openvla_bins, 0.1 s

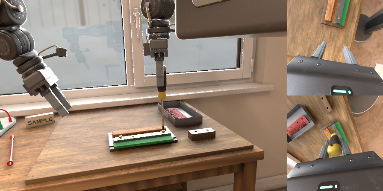R 50 -44 621, 5 97 22, -8 23 -97, 33. L -221 37 583, 51 81 29, 21 21 -95, 56. Camera 1048, -5 -97 -23

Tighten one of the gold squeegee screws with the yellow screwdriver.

128 128 127 126 96 120 3 128 128 128 128 128 128 129
